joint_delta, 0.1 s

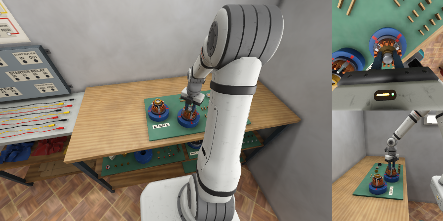R joints 11 20 119 0 41 32, 496 -86 106, 0 0 -100, -68 -73 0, 28. Torso joints 451. Base. Camera 1 137 680, 66 -11 -74, -17 -99 0

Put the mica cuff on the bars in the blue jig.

R500500500500500500515 B500500500
